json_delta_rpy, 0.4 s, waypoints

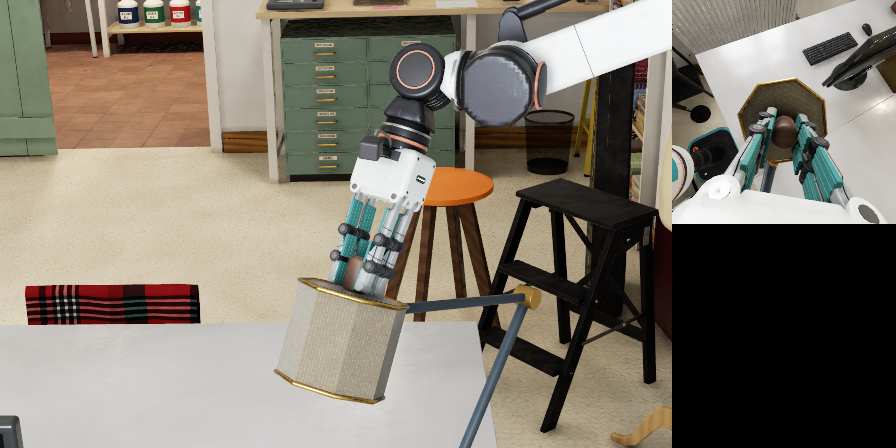R 599 -80 1311, 32 39 -86, 77 -64 0, 29. Camera 555 1173 1848, 5 -93 -35, -100 -5 -3

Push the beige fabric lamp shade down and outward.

{"arm": {"position": {"x": 0.9, "y": 0.8, "z": -28.3}, "rotation": {"roll": 5.1, "pitch": -4.2, "yaw": -0.2}, "grip": 0.00}}
